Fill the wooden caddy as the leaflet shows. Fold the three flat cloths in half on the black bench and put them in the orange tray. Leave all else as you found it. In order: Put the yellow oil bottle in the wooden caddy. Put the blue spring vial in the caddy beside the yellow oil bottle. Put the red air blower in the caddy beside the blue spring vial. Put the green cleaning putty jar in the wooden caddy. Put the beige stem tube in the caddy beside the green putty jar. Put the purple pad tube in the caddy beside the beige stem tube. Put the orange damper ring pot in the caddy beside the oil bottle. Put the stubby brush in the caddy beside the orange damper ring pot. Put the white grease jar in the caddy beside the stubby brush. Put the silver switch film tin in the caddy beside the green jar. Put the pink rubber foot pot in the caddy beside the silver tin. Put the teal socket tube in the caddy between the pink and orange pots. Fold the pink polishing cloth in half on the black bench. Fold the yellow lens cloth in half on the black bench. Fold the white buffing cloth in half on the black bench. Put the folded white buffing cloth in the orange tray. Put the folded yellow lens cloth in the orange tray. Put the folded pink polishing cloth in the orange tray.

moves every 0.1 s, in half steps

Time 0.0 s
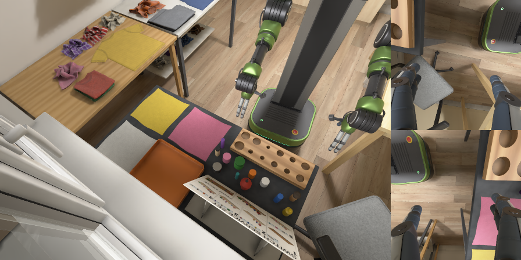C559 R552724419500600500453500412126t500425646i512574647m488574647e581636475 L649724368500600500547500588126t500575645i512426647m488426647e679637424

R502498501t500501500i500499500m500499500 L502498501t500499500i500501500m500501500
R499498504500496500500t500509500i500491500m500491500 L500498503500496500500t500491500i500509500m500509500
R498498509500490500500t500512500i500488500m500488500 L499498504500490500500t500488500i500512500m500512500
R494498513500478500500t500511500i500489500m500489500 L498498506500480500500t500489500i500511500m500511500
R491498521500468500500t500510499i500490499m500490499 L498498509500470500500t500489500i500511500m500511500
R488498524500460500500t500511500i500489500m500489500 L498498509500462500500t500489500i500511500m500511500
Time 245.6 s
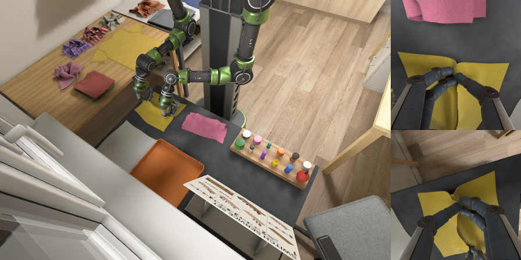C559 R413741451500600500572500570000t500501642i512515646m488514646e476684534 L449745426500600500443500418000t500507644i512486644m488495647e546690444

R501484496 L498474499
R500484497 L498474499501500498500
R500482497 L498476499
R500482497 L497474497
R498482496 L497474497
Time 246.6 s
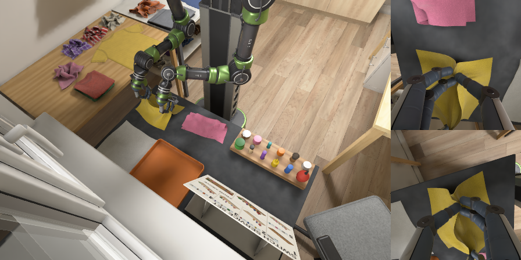C559 R413735449500600500572500570000t500501642i512515646m488514646e474685533 L448736425501600501443501418000t500506644i512486644m488495647e543690444

R501490498 L500488500
hold
hold
hold
hold
R500494500 L500492500
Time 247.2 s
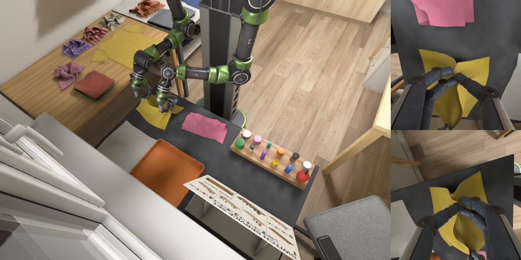C559 R413734449500600500572500570000t500501642i512515646m488514646e474685532 L448735424501600501443501418000t500506644i512486644m488495647e543690444

R498486496 L498484496
R495474493 L495474493
R495466491 L495464491499500502500
R493460489 L493460489
R492458488 L494456488
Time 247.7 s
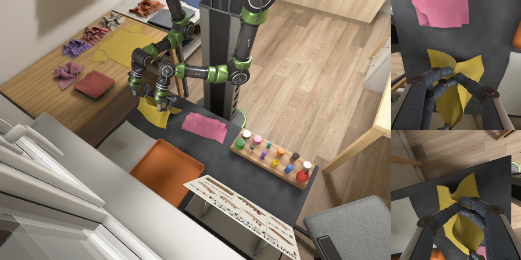C559 R411729447500600500572500570000t500501642i512515646m488514646e473685531 L447729423500600500443500418000t500506644i512486644m488495647e541690444

R492456488501500498500 L494456488
R490456487 L493456487
R490458484 L491458485
R488462483 L488460483
R486466479 L486464479
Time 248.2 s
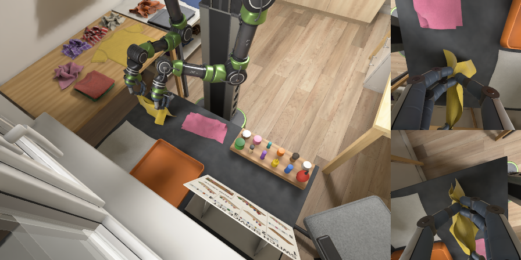C559 R409721444500600500572500570000t500501642i512515646m488514646e470687526 L445722420500600500443500418000t500506644i512486644m488495647e538689443

R482470475 L485468475
R480474471 L481472472
R480478468 L480476468
R478478467 L478478467
R480478468 L478478467
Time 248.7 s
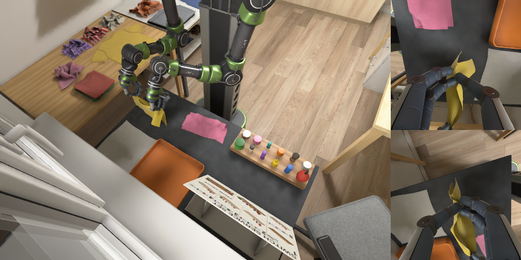C559 R405717439500600500572499570000t500501642i512515646m488514646e465689519 L441717414500600500443500418000t500506644i512486644m488495647e532689442

R478478467 L478478467
R480480468 L478478467
R481482469 L480480468
R481482472 L481482472
R485484477 L485484477
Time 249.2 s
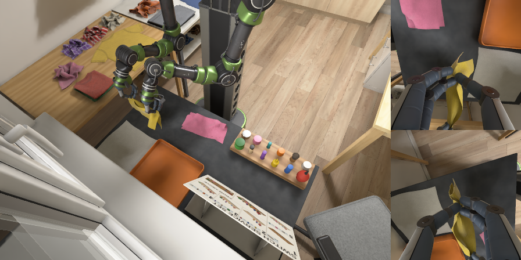C559 R401714433500600500572500570000t500501642i512515646m488514646e460690511 L436713408500600500443500418000t500506644i512486644m488495647e526687440

R490488484 L490488484
R495492491 L493492489
hold
hold
hold
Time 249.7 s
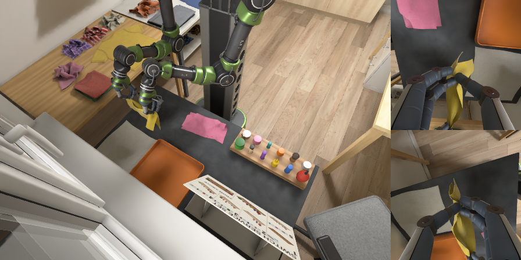C559 R400713431500600500572500570000t500501642i512515646m488514646e458690509 L435712406500600500443500418000t500506644i512486644m488495647e524687439

hold
hold
hold
hold
hold
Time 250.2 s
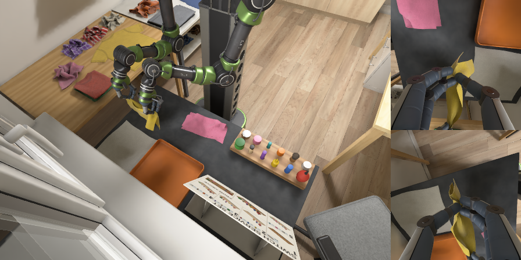C559 R400713431500600500572500570000t500501642i512515646m488514646e458690509 L435712406500600500443500418000t500506644i512486644m488495647e524687439

hold
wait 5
R503504503 L506504502
R503514505 L507512503
R507526511 L511526509
R510536513 L514536511
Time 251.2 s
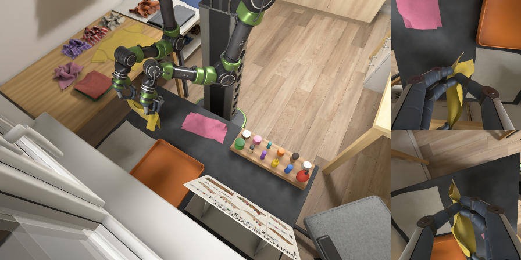C559 R400715432500600500572499570000t500501642i512515646m488514646e459690510 L436715407500600500443500418000t500506644i512486644m488495647e525687439

R512540517 L516542513
R513542519499502502500 L517544514
R515542523 L519544518
R515542523 L519542521499502502500
R518540525 L520540524
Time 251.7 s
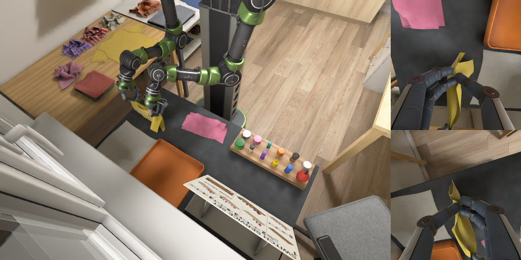C559 R402723435500600500572500569000t500501642i512515646m488514646e463689515 L439723410500600500443500418000t500506644i512486644m488495647e530688441

R520538526 L520538526
R521538528 L521538528500500500500
R522536530 L523538529
R522536530 L523536529
R523534532 L524536530
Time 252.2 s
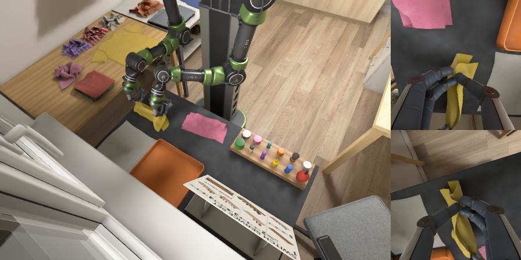C559 R406730441500600500572500569000t500501642i512515646m488514646e467688522 L443730415500600500442500418000t500506644i512486644m488495647e536689442

R522534530 L523534532
R523532532 L523534532
R525532533 L525532533
R525530533 L525530533
R526530534 L526530534
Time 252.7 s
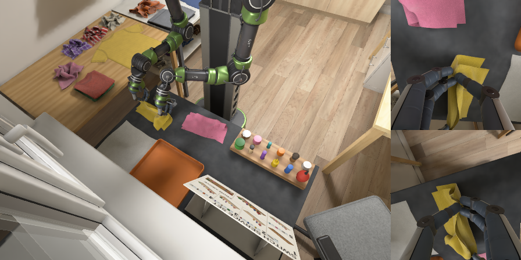C559 R410737446500600500572500569000t500501642i512515646m488514646e472686529 L447737421500600499442500418000t500506644i512486644m488495647e542690444

R525530536 L525530536
R525528536 L525528536
R527526537 L525526536
R527522537 L527524537
R528520538 L528520538
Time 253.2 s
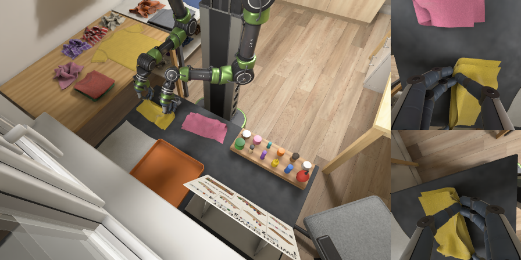C559 R415742453500600500572500569000t500501642i512515646m488514646e477683535 L451742428500600499442500418000t500506644i512486644m488495647e547690444

R530516540 L530518540
R530514540 L530514540
R530510542 L531512541
R528508541 L531510541
R527506540 L528506538
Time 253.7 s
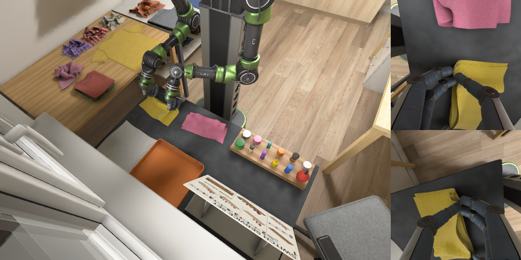C559 R420744461500600500572500569000t500501643i512515646m488514646e482679543 L457744435500600499442499418000t500506644i512486644m488495647e553690444

R525504536 L526504534
R523504529 L521502528
R516502521 L515502523
R510502513
R505500507
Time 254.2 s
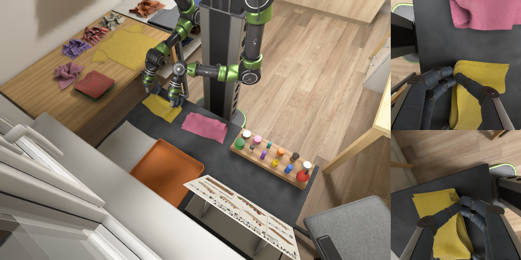C559 R423745465500600500572500569000t500501643i512515646m488514646e485676547 L460745440500600499442499418000t500506644i512486644m488495647e556690443

L503500503
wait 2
Rt500502499i500496498m500497499 Lt500495497i500499500m500508496
Rt500489502i500503500m500504500 Lt500506500i500493501m500495499
Rt500479503i500511501m500512501 Lt500519501i500487502m500483499
Rt500475503i500514501m500515501 Lt500523502i500486502m500477500
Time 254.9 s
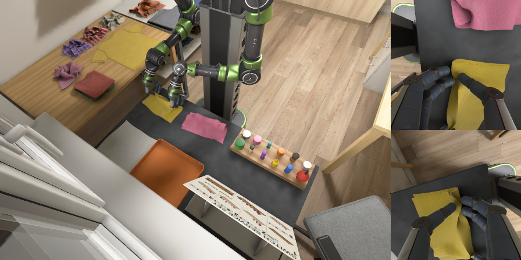C559 R424745466500600500572500569015t500488645i512521646m488520646e485676548 L460745440500600500442500418017t500517645i512478646m488487646e556690443

Rt500478501 Lm500480501
R500500500500498500500t500486500i500506500
Lm500495500
hold
hold
hold
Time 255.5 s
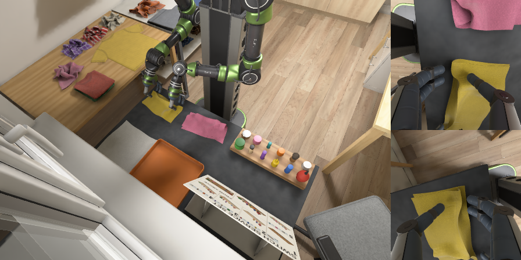C559 R423745466500600500572500570042t500470645i512529647m488529646e485676547 L460745440500600500442500418042t500530645i512471646m488471647e556690443

R503494503 L500496503
R503486505 L503488505
R507474508 L505474509
R507462511 L507462511
R505452507502498501500 L504452508
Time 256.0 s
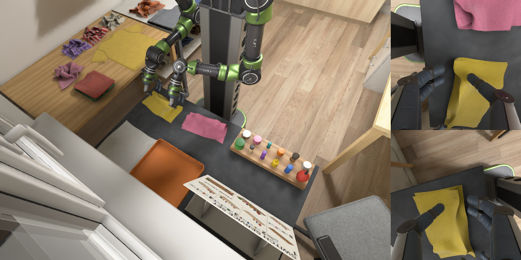C559 R424741467500600500572500570042t500470645i512529647m488529646e486675549 L461741441500600500442500418042t500530645i512471646m488471647e556690443

R500448500 L499446502
R495444491 L493444492
R490444484500500500500 L489444486501498498500
R488444480 L488446480
R485448477 L485446477
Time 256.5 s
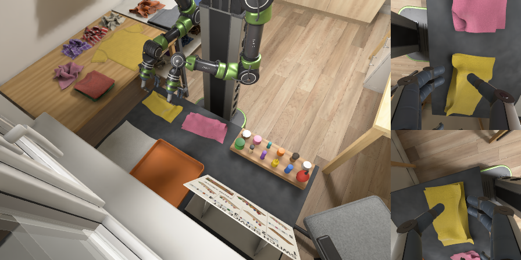C559 R423731465499600500571500570042t500470645i512529647m488529646e486675548 L459731439500600500443500418042t500530645i512471646m488471647e554690443

R483452473 L483450473500500500500
R480458468 L478456470
R476464463 L476466463
R472470459 L472472459
R470476455 L470476455
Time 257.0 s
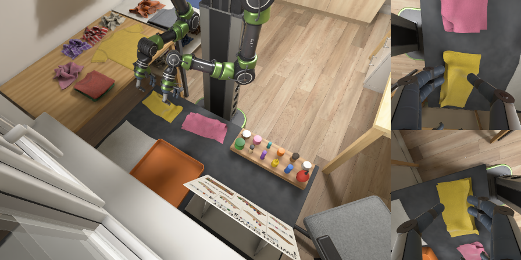C559 R418724458500600500571500570042t500470645i512529647m488529646e481680542 L455724433500600500443500418042t500530645i512471646m488471647e549690444

R468478454 L468478454
R470480455 L468480454
R471482456 L471482456
R476484463 L476484463
R483488471 L481488472
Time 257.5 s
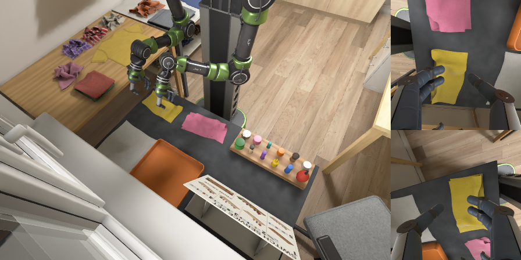C559 R413721450500600500571500570042t500470645i512529647m488529646e474685532 L449720425500600500443500418042t500530645i512471646m488471647e542690444

R488490480 L487490481
hold
R498496496
L501498498
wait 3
R495500491t500498500i500502500m500502500 L495500491t500502500i500498500m500498500
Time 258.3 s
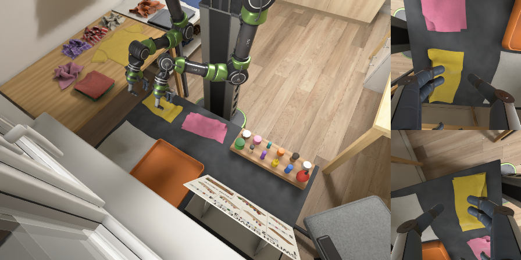C559 R411720448500600500571500570042t500470645i512529647m488529646e472686529 L448720423500600500443500418042t500530645i512471646m488471647e540690444

R486500479 L486500479
R472502462 L473502460t500502500
R463502447 L464502445
R455502438 L458502435
R452502433 L454502429
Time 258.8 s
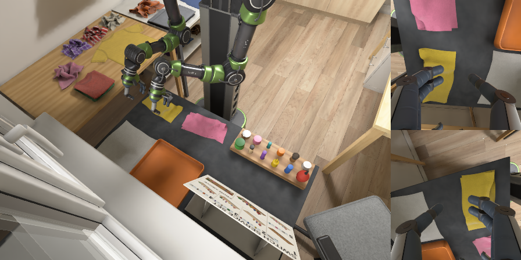C559 R406720441500600500571500570046t500468645i512531647m488531646e467688521 L443720416500600500443500418045t500532645i512469646m488469647e535689442

R453502431 L454502427
R453502431 L454502429
R453502431500502500500 L454502429
R453502431 L454502429
R451502430 L454504427
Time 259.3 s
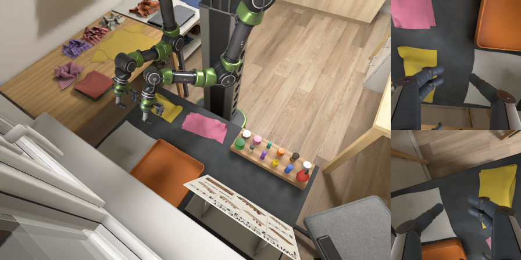C559 R397721428500600501572499570046t500468645i512531647m488531646e457690508 L434721402501600500443501418045t500532645i512469646m488469647e524687438

R452504433 L453504428
R452508433 L454508429
R453512434 L456514431
R455520435 L456522433
R456526436 L458528435
